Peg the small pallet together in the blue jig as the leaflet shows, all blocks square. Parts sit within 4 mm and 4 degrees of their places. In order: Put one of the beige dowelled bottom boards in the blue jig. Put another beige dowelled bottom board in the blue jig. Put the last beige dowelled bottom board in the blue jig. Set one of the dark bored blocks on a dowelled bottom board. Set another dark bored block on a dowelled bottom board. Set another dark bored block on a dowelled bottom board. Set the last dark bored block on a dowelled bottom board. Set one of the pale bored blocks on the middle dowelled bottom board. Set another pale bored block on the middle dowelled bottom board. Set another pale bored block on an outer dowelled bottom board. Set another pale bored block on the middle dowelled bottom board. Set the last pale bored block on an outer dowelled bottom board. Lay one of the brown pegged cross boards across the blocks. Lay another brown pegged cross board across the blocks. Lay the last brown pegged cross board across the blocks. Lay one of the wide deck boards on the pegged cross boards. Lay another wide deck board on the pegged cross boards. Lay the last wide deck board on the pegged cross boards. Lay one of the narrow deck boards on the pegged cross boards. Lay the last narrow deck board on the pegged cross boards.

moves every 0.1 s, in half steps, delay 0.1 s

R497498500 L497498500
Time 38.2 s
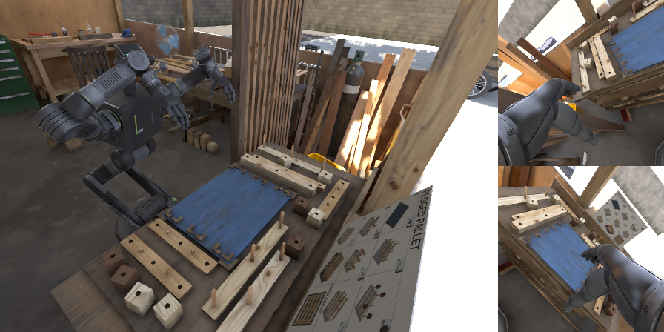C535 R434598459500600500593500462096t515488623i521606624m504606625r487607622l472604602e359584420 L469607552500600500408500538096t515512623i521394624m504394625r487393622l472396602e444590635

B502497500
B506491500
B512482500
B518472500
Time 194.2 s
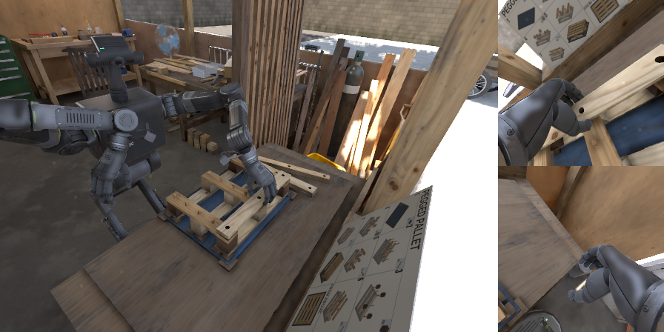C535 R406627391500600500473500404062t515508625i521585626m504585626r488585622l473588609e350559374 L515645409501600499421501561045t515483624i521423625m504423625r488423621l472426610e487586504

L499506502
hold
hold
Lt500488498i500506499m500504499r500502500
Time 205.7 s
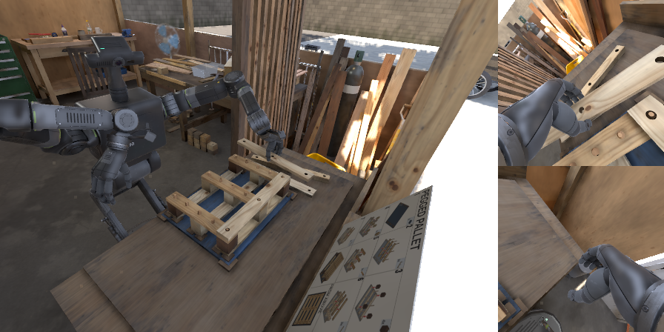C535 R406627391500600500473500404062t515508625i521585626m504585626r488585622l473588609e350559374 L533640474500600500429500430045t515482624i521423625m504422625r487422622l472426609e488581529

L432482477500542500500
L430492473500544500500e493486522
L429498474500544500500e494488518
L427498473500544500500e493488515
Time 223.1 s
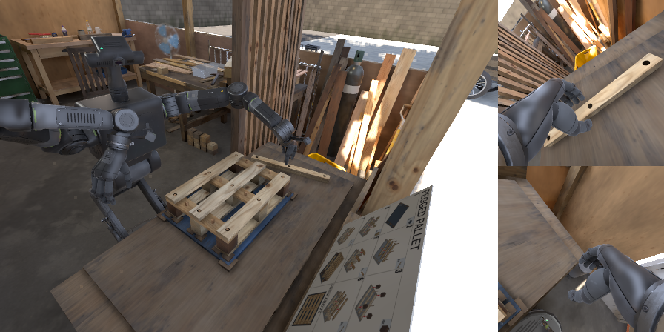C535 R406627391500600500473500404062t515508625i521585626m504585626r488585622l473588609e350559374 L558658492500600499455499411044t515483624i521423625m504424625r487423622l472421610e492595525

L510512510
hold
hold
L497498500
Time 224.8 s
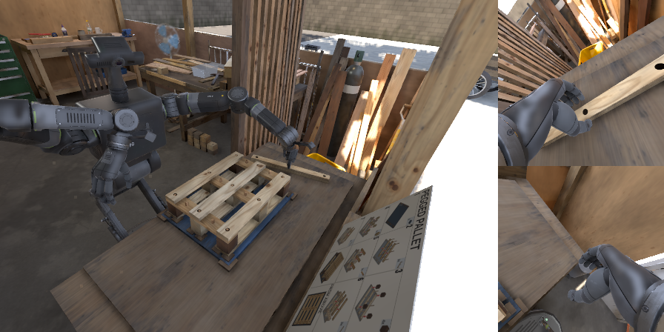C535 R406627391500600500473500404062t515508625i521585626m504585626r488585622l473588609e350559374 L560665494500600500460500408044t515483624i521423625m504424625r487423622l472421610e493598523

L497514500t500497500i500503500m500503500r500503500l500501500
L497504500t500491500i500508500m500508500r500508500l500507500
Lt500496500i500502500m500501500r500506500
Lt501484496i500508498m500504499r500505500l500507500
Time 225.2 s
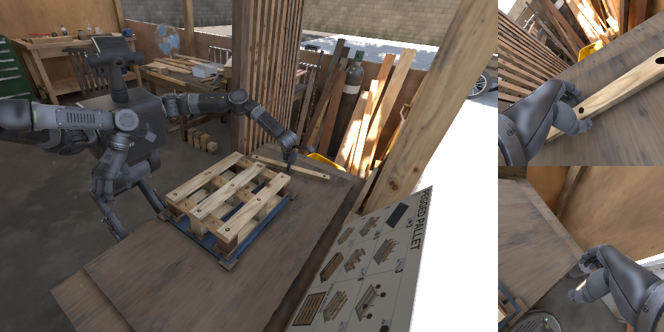C535 R406627391500600500473500404062t515508625i521585626m504585626r488585622l473588609e350559374 L560668494500600500460500408037t515480625i521427625m504427625r487427622l472423610e493599523

Lt500497500i500505500m500504500r500503500l500501500
L499496502t500502500i500499500r500501500l500504500
Lt500490498i500505499m500501499r501502499l500502500
L499494502t502472491i499512497m500503498r501504499
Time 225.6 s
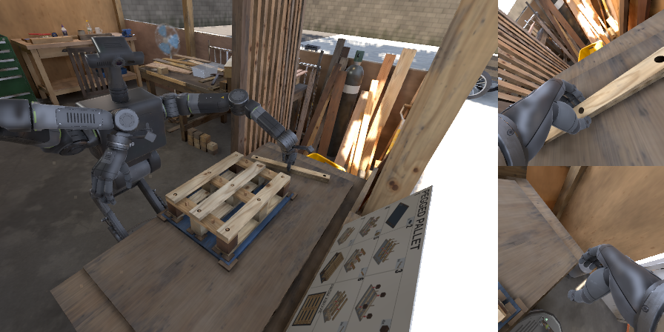C535 R406627391500600500473500404062t515508625i521585626m504585626r488585622l473588609e350559374 L560668494500600500460500408032t516477624i521430625m504430625r487431622l472429610e493599523

L497492500t504460483i499519494m500507497r501505499
L497484500t503463484i499520494m501509497
L494474498i500523493m501511497r500506498l500502500
L488458493500506500500r500507498
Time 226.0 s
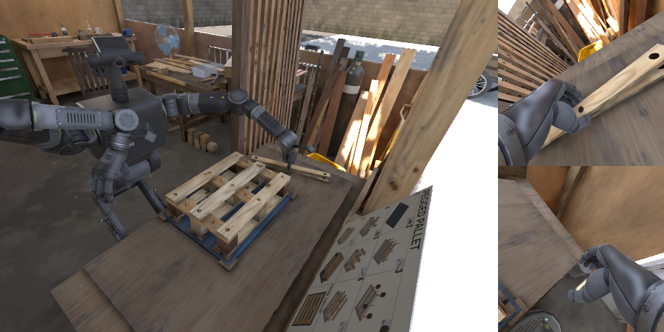C535 R406627391500600500473500404062t515508625i521585626m504585626r488585622l473588609e350559374 L560666494500600500460500408028t517472624i521429625m504429625r488430622l472431610e493599524

L478442485500514500500t502466485i499522493r500506498
L463432476500524500500t501468487i499520494m500510497
L449426467500530500500t501471489i499519495m500509497r501505499e488448534
L440428460500536500500t500473490i500518495m500508497r501504499e487450536
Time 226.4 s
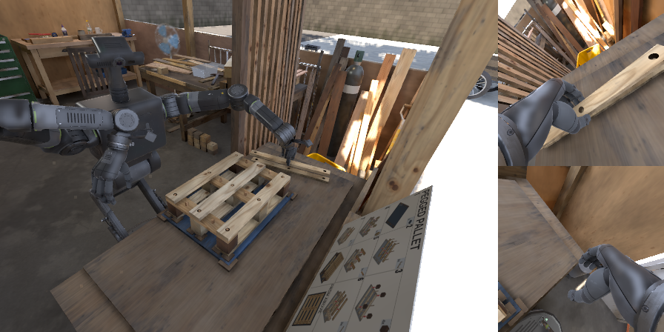C535 R406627391500600500473500404062t515508625i521585626m504585626r488585622l473588609e350559374 L555656491500600500451500413028t517473624i521429625m504430625r487431621l472433610e491591529

L434432455500540500500t500474491i500517496m500507498e486452530
L432436454500544500500t500476492i500516496e486460530
L432442454499544502500i500515496r500503499e486464527
L432450454499544502500t499477492m501506498e489474524
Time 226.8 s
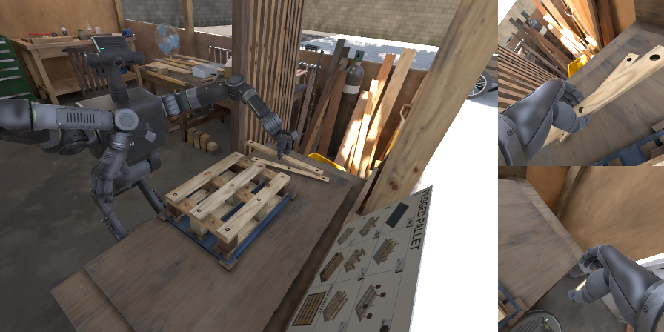C535 R406627391500600500473500404062t515508625i521585626m504585626r488585622l473588609e350559374 L543644483501600500429500429028t516473624i521430625m504430625r488431621l472433610e489583535

L432460454500542500500i499514496e489476517
L429476454500542500500e492482514
L432486454500542500500t500474491i499516496m500507498e494486508
L432494454499544502500t501472490e496492505
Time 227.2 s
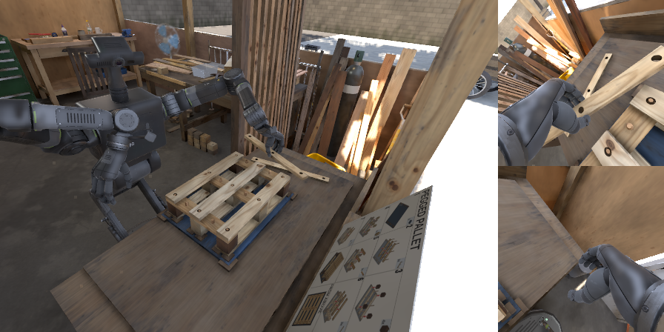C535 R406627391500600500473500404062t515508625i521585626m504585626r488585622l473588609e350559374 L531638474501600500413500451028t516473624i521430625m504430625r487431621l472433610e487579538

L432498454500544500500m500508498e497494500
L431498455500544500500i500517495e497494500
L431496455500544500500e497492498
L432496454499544502500t500474490
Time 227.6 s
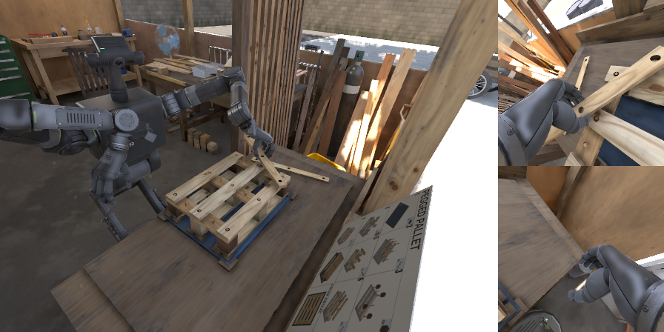C535 R406627391500600500473500404062t515508625i521585626m504585626r488585622l473588609e350559374 L518638465501600500402501478028t516473624i521430625m504430625r487430621l472433610e487578538

L432496454499542502500
L430496453500542500500
L431498455500544500500
L430498453500544500500e499494482
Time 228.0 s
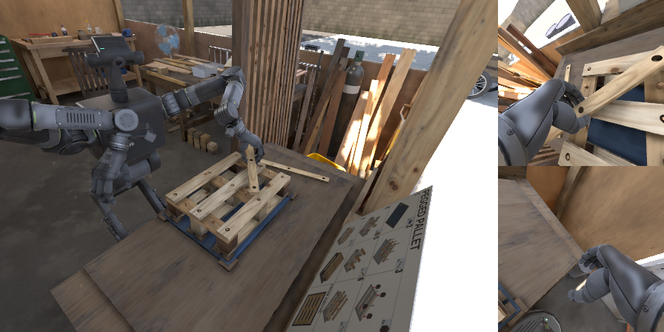C535 R406627391500600500473500404062t515508625i521585626m504585626r488585622l473588609e350559374 L505637456500600500400500506028t515473624i521430625m504430625r487430621l472433610e487577536

L432498454500544500500e498490483
L432496454500544500500t501473490m501508497e498490480
L432496457500544500500e499494482
L431498455499542502500e500496477
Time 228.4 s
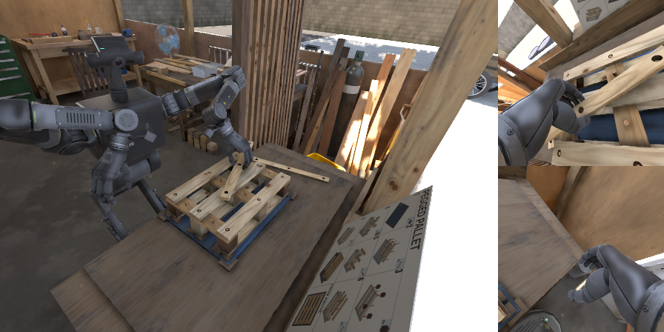C535 R406627391500600500473500404062t515508625i521585626m504585626r488585622l473588609e350559374 L494638449500600500405500531028t515473624i521430625m504430625r487430621l472433610e486576533

L434500458499540502500e500498474
L441502461500536500500t501472490e501500476
L452504470500530500500e501500480
L468504480500520500500
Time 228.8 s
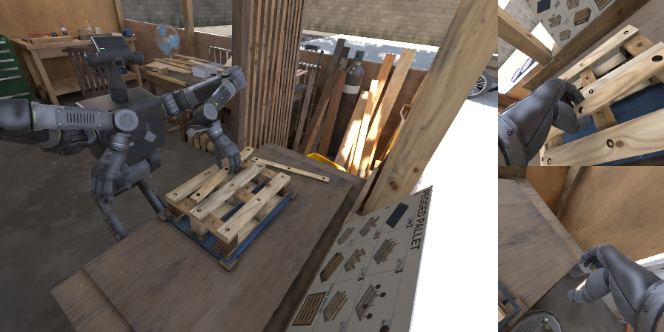C535 R406627391500600500473500404062t515508625i521585626m504585626r488585622l473588609e350559374 L482638441500600500416500555028t515473624i521430625m504430625r487430621l472433610e486575529

L482506488499512502500
hold
L497500500
hold
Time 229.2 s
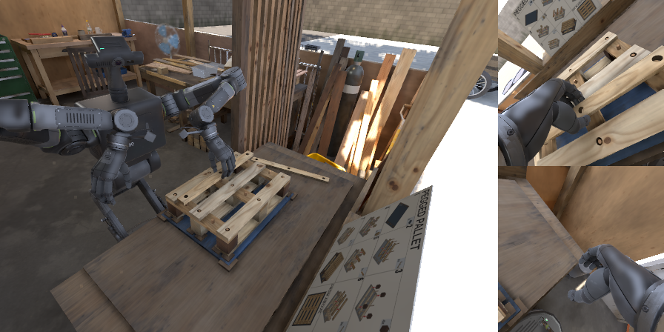C535 R406627391500600500473500404062t515508625i521585626m504585626r488585622l473588609e350559374 L478639437500600500422500563028t515473624i521430625m504430625r487430621l472433610e486576526

hold
hold
hold
L500498503
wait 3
L498502503498500499500
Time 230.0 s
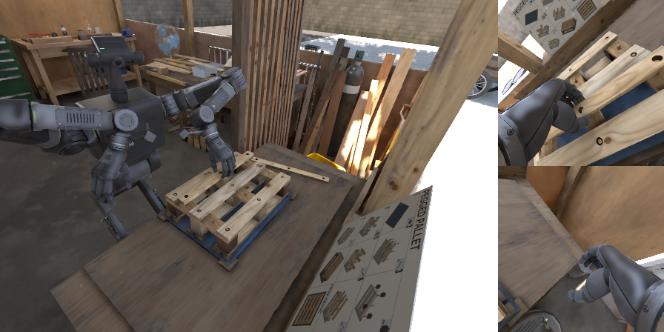C535 R406627391500600500473500404062t515508625i521585626m504585626r488585622l473588609e350559374 L478639437499600500422500563028t515473624i521430625m504430625r487430621l472433610e486576527

L496508505
L496516505498502496500
L496522505498502496500
L498524503497502498500
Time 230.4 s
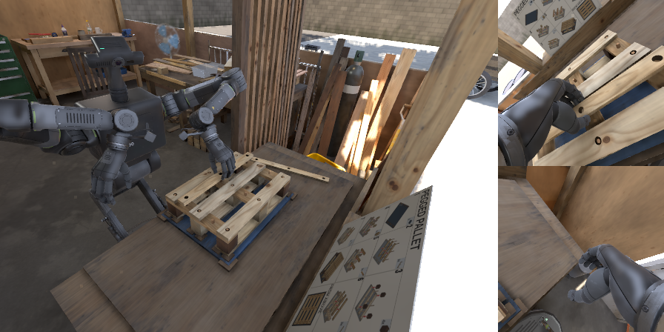C535 R406627391500600500473500404062t515508625i521585626m504585626r488585622l473588609e350559374 L478642438501600499423502564028t515473624i521430625m504430625r487430621l472433610e487577527

L498522503
L499518502498500499500
L498512503
L499506502
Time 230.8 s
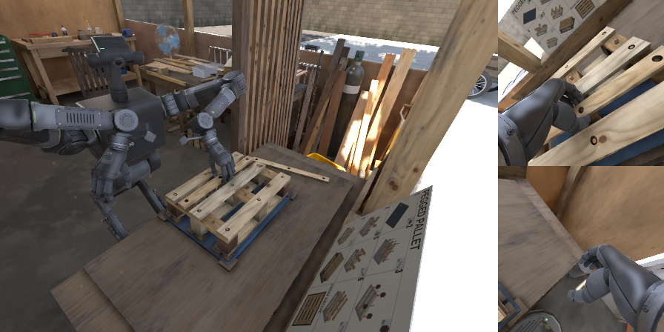C535 R406627391500600500473500404062t515508625i521585626m504585626r488585622l473588609e350559374 L478646438502600498423503564028t515473624i521430625m504430625r487430621l472433610e488579527

hold
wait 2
L499496502t501479493i500512497m500506498r500502500
Lt500493498i500504499m500502499r500501500
L499494502t500501500i500499500m500499500r500499500l500499500
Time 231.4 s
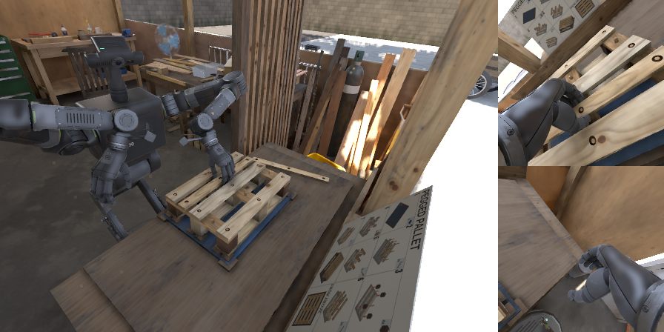C535 R406627391500600500473500404062t515508625i521585626m504585626r488585622l473588609e350559374 L478647438502600498423503564028t516473624i521430625m504430625r487430621l472433610e488580526

L499492502t500501500i500499500m500499500r500499500l500498500
L500480503500498500500t500501500i500498500m500498500r500498500l500497500
L505468507500496500500t500501500i500498500m500498500r500497500l500497500
L517458514500488500500t500506500i500495500m500495500r500495500l500494500e492478519
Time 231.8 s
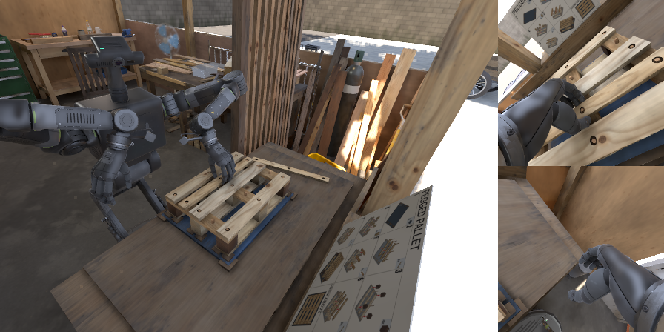C535 R406627391500600500473500404062t515508625i521585626m504585626r488585622l473588609e350559374 L478646438502600498423503563033t516476624i521428625m504428625r487429622l472431610e488579527

L528460522499480502500i500497500m500497500r500497500l500492500e491480524
L544470532499470502500i500499500r500498500e493486525
L555482541499464502500t499503500i500499500m500499500r500498500l500496499e496496528
L564492545502460501500
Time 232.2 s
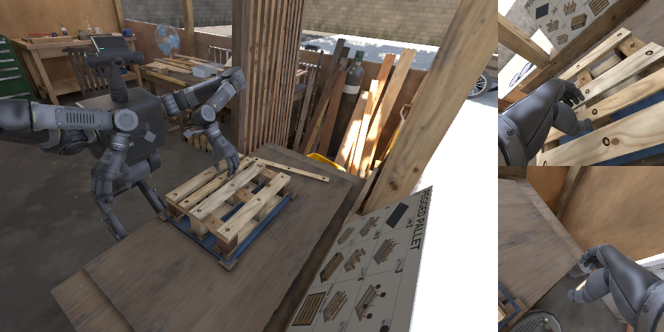C535 R405627391500600500473500404062t515508625i521585626m504585626r488585622l473588609e350559374 L484639443501600497414503551042t516481624i521424625m504424625r487424622l472422610e486576532

L567496548502456501500
L567498548502456501500
L565500549500456500500
L567500551500456500500e499504517
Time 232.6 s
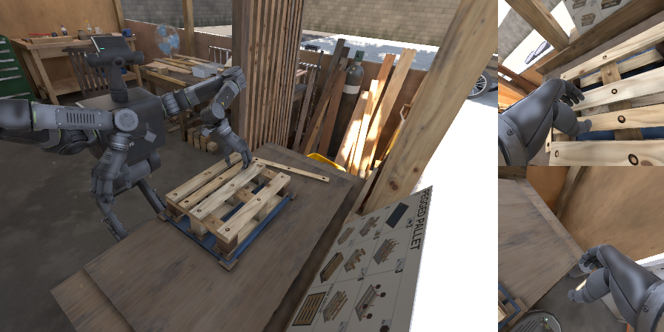C535 R406627391500600500473500404062t515508625i521585626m504585626r488585622l473588609e350559374 L495638450501600498404502529044t515483624i521423625m504423625r487423622l472421609e487577535

L567500548500454500500e500504513
L567496548500456500500e500504510
L565498547502456501500e501506508
L567498548502456501500e501504506
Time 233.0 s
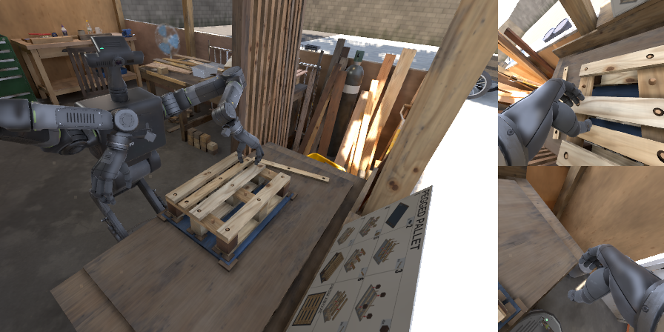C535 R406627391500600500473500404062t515508625i521585626m504585626r488585622l473588609e350559374 L508638459501600498400501500044t515483624i521423625m504423625r487423622l472421609e487578539

L565498547500456500500e500502503
L567498548500456500500
L565500549500456500500
L567504548502456501500
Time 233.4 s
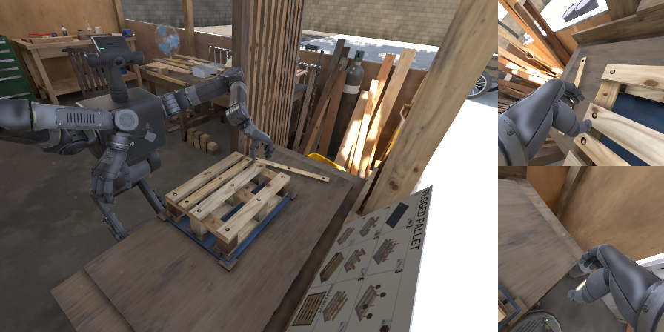C535 R406627391500600500473500404062t515508625i521585626m504585626r488585622l473588609e350559374 L521638468501600498404500472044t515483624i521423625m504423625r487423622l472421609e487579540

L565512547502456501500
L565522547501456498500
L565536547501456498500e508518483
L565546547501456498500
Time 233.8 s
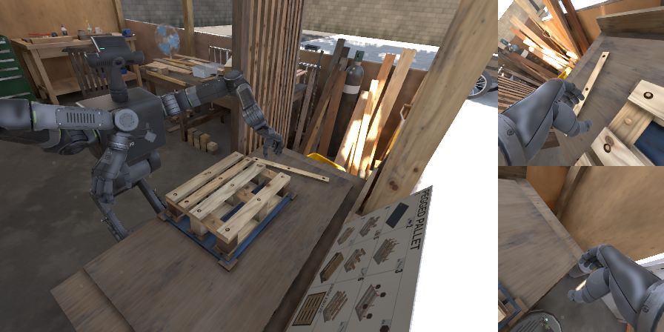C535 R406627391500600500473500404062t515508625i521585626m504585626r488585622l473588609e350559374 L536642478500600499419499442044t515483624i521423625m504423625r487423622l472421609e489583537

L565554547500456500500
L564558548500456500500
L565558547500456500500
L560556543501460498500
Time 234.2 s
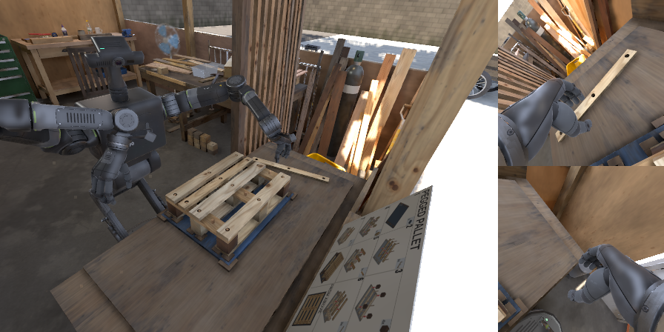C535 R406627391500600500473500404062t515508625i521585626m504585626r488585622l473588609e350559374 L547651486500600499436499423044t515483624i521423625m504423625r487423622l472421609e490588533

L553554539501464498500
L539544528501472498500
L527532521500480500500
L514516511
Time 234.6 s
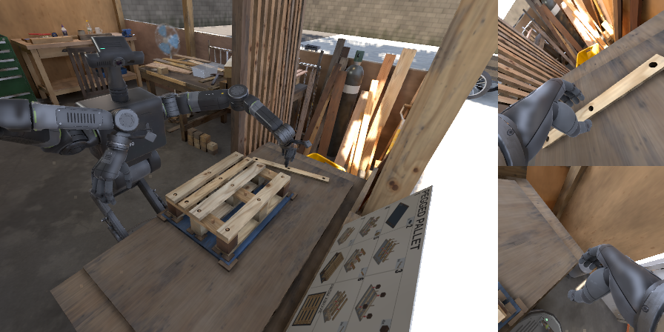C535 R406627391500600500473500404062t515508625i521585626m504585626r488585622l473588609e350559374 L558662493500600500458500409044t515483624i521423625m504423625r487423622l472421609e493598525

hold
hold
hold
hold
hold
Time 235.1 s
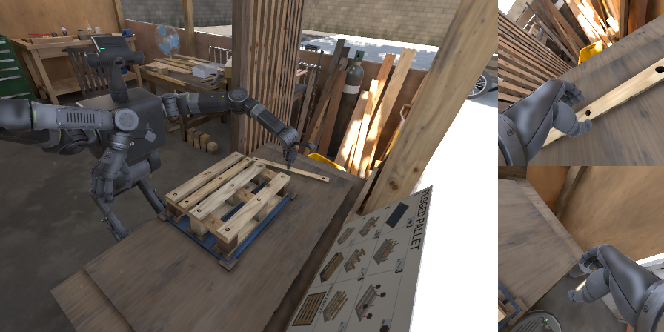C535 R406627391500600500473500404062t515508625i521585626m504585626r488585622l473588609e350559374 L560664494500600500460500408044t515483624i521423625m504423625r487423622l472421609e493598524

L497496498
hold
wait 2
L497506500e501498493
L500518500501498498500
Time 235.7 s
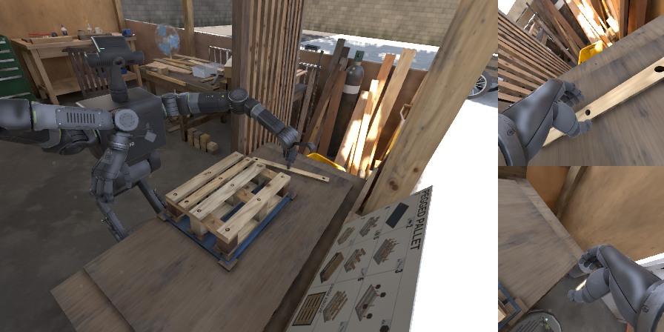C535 R406627391500600500473500404062t515508625i521585626m504585626r488585622l473588609e350559374 L560664494500600500460500408044t515483624i521423625m504423625r487423622l472421609e493598524

L500528500
L500534500
L497526500
L497516500t500497500i500503500m500503500r500503500l501505500
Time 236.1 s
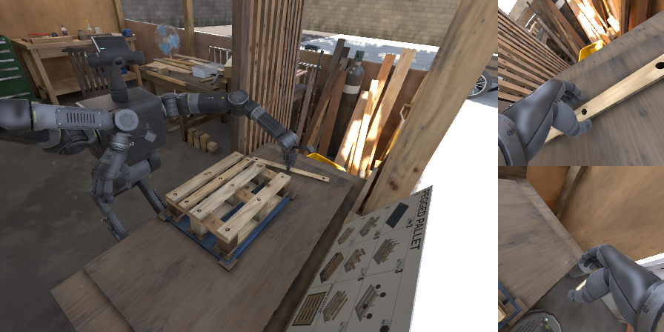C535 R406627391500600500473500404062t515508625i521585626m504585626r488585622l473588609e350559374 L560670494500600500461500408044t515483624i521423625m504423625r487423622l472421609e493601522

L497504500t500491500i500508500m500508500r500509500l501507500
Lt500498500i500503500m500502500r500506500l500505500
L497498500t501490498i500505499m500502499r500505500l500504500
Lt502476493i499512497m500506498r500504500l500504500
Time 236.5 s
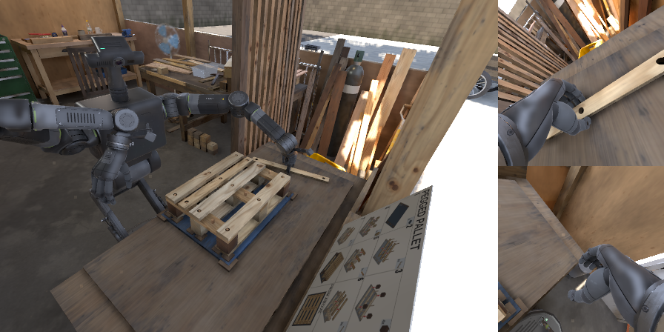C535 R406627391500600500473500404062t515508625i521585626m504585626r488585622l473588609e350559374 L560671494500600500461500408034t515477624i521429625m504429625r487429622l473427609e493602522

L498496499t504463486i499519494m500510497r501505499
Lt504464486i499520494m500510497r501507498
L497494500i499521494m500511497r501508498l500502500
L497492500t503465485r500507498
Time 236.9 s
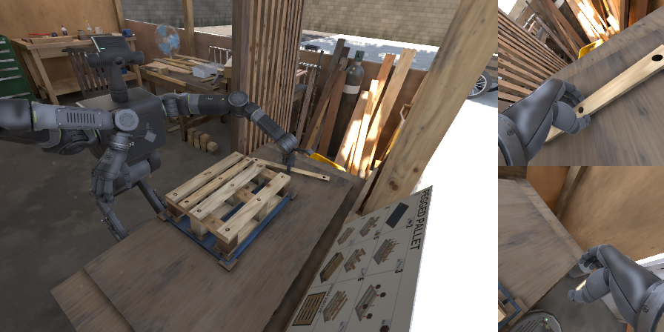C535 R406627391500600500473500404062t515508625i521585626m504585626r488585622l473588609e350559374 L560671494500600500460500408028t516473623i521430625m504430624r488431622l473431609e493602522

L497484500t502465485i500522493
L497472498t501467486i500521494m501509497
L492456491500506500500t500468487i500520494r501505499
L484442482500514500500t500470489i500519495m501508498
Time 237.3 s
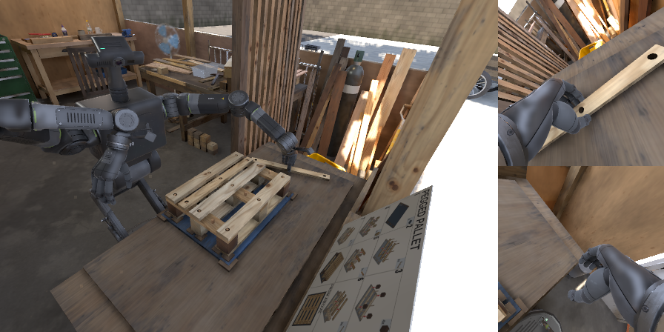C535 R406627391500600500473500404062t515508625i521585626m504585626r488585622l473588609e350559374 L560668494500600500460500408028t517473624i520430625m504431625r487432621l472432609e493600523

L472430468500524500500t499472490i500518495r501504499
L464424456500530500500t499473490i500517495m500507498e491450521
L457422445500538500500t498475491i500516496e489448517
L454426443500540500500t498476492i500515496r500504499e488450516
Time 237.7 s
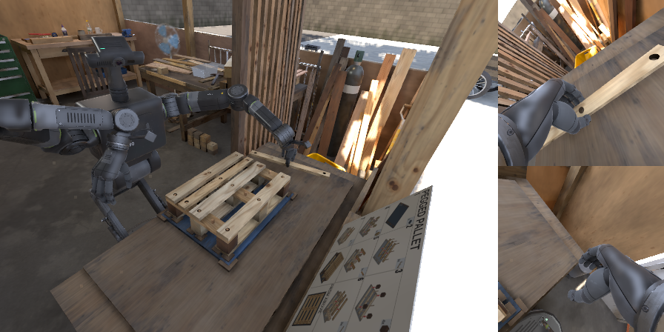C535 R406627391500600500473500404062t515508625i521585626m504585626r488585622l473588609e350559374 L556657489500600500449500414028t517473624i520430625m504430625r488431622l472432609e492593526

L452428439500544500500m501506498e486452514
L452432439500544500500t499477492i500514496
L452444439500544500500
L452452439500542500500t499475491i500515496m500507498
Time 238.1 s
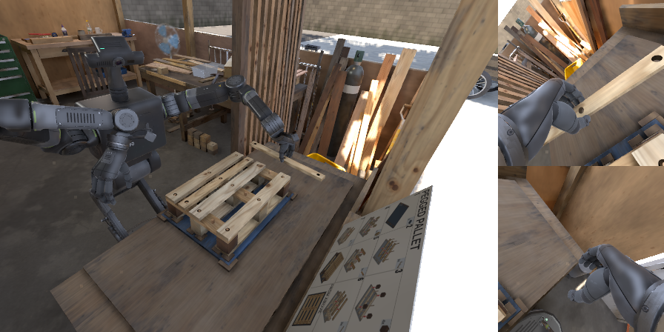C535 R406627391500600500473500404062t515508625i521585626m504585626r488585622l473588609e350559374 L546643476501600500425501434028t516474624i521430625m504430625r487431622l472432609e489583529

L452468439500542500500t500472490i500516496r500505499
L452478439500544500500t500471489m500508497
L452490439499544502500e497490495
L452494439499542502500e496490492
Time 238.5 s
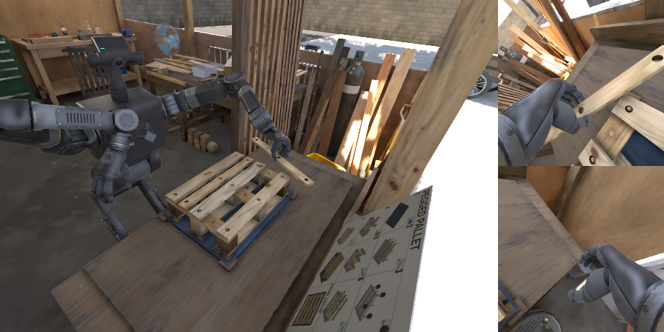C535 R406627391500600500473500404062t515508625i521585626m504585626r488585622l473588609e350559374 L538638466501600500411501454028t515473624i521430625m504430625r487431622l472432609e488581528

L452498439500542500500t500472490e496490489
L452498439500544500500e497492488
L452498439500544500500
L453496440500542500500
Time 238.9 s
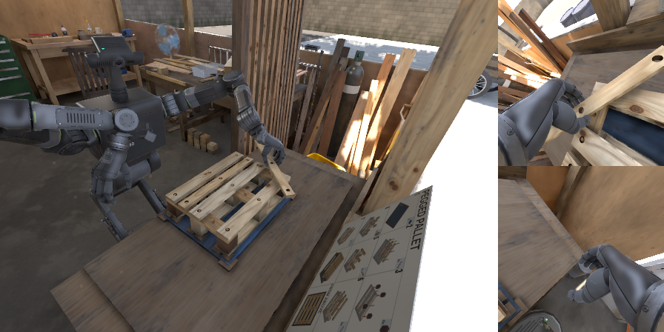C535 R406627391500600500473500404062t515508625i521585626m504585626r488585622l473588609e350559374 L528638453500600501401501485028t515474624i521430625m504430625r487431622l472432609e488579526

L453498440500542500500t499473491m501507498
L453498440499544502500
L453496440499544502500
L452498441500544500500t500474491i499514496e498498480
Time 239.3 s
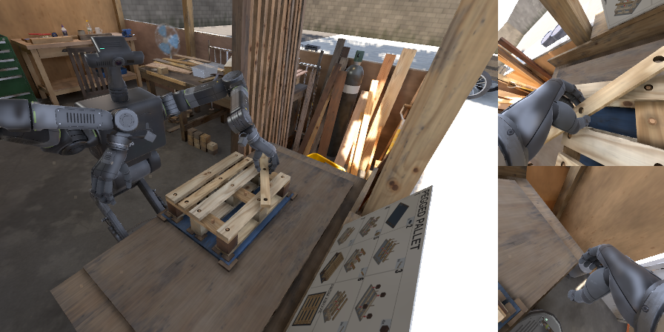C535 R406627391500600500473500404062t515508625i521585626m504585626r488585622l473588609e350559374 L521638442500600501400500509028t515474624i521431625m504430625r487431622l472432609e488579523

L450498440498542499500e497498478
L452498441498542499500e499502476
L453498440499542502500i500514496e500506474
L455498441500542500500e498504473
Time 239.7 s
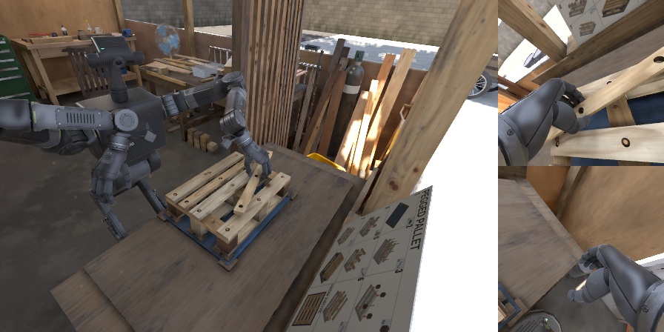C535 R406627391500600500473500404062t515508625i521585626m504585626r488585622l473588609e350559374 L511638430501600500408501540028t515474624i521431625m504430625r487431622l472432609e487580518

L461502449500538500500e499506476
L467504458500530500500e500510477
L477506474499520502500e500506487
L484504485499512502500e500504490
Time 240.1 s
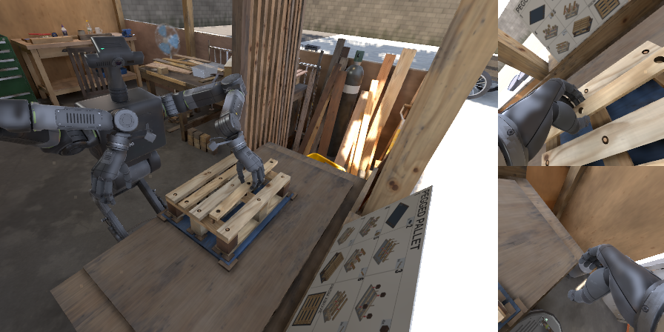C535 R406627391500600500473500404062t515508625i521585626m504585626r488585622l473588609e350559374 L504639420500600501420500560028t515474624i521431625m504430625r487431622l472432609e487581514

L494502495
L498498499498502499500
hold
hold
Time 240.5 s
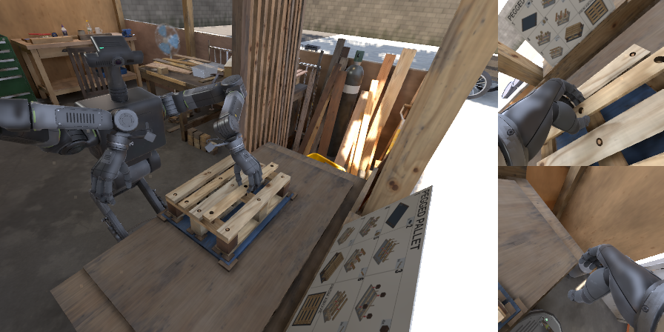C535 R406627391500600500473500404062t515508625i521585626m504585626r488585622l473588609e350558374 L503639418500600500422500563028t515474624i521431625m504430625r487431622l472432609e487581513

L498498503
hold
hold
L499502502
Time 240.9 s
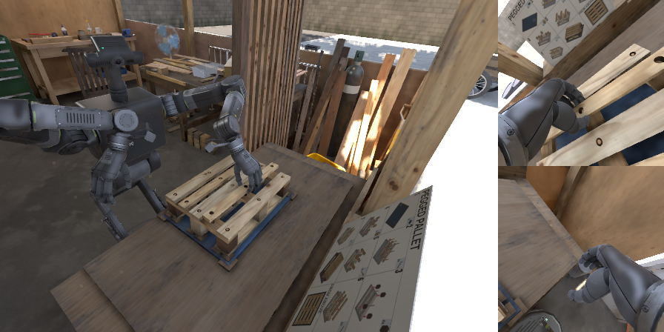C535 R406627391500600500473500404062t515508625i521585626m504585626r488585622l473588609e350558374 L503640419500600500422500563028t515474624i521431625m504430625r487431622l472432609e487581513

L498508503500498500500
L498518503500496500500
L498522503500496500500
L498524503
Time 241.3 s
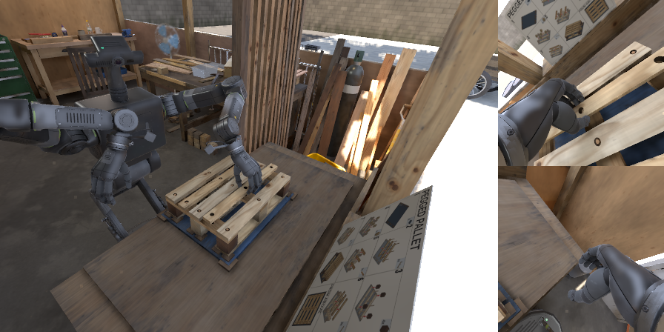C535 R406627391500600500473500404062t515508625i521585626m504585626r488585622l473588609e350558374 L503642419500600500421500562028t515474624i521431625m504430625r487431622l472432609e488582513

L498520503
L498516503
L499512502
L499508502
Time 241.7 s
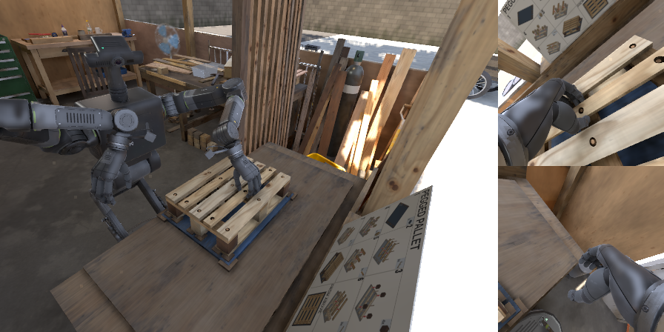C535 R406627391500600500473500404062t515508625i521585626m504585626r488585622l473588609e350558374 L502646419500600500421500561028t515474624i521431625m504430625r487431622l472432609e488584513

hold
Lt501473491
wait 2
Lt500486496i500507498m500503499r500503499
L499498502t499500500i500501500m500500501r500501500
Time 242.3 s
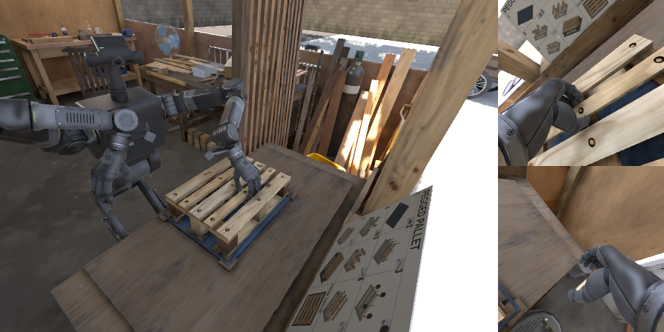C535 R406627391500600500473500404062t515508625i521585626m504585626r488585622l473588609e350559374 L503647419501600499421501561029t515474624i521430625m504430625r487431622l472432609e488584513

Lt500501500i500499500m500499500r500499500l500499500
L500496503t500501500i500498500m500498500r500498500l500498500
L499486504t500501500i500498500m500497500r500497500l500497500
L499472504t500502500i500497500m500496500r500497500l500496500
